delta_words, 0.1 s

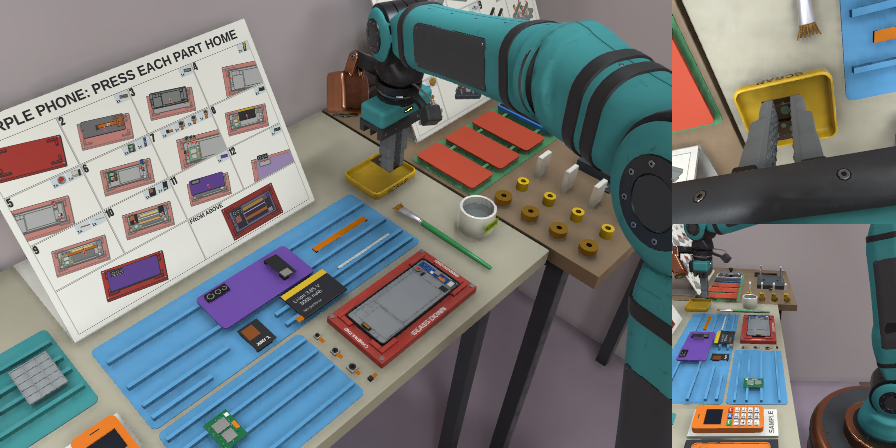R 93 657 866, 0 100 -1, -73 -1 -68, 13. Camera 702, 0 68 73, 100 0 0

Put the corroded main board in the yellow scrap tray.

R right 1 down 11 away 12 tipaway 0 close 3
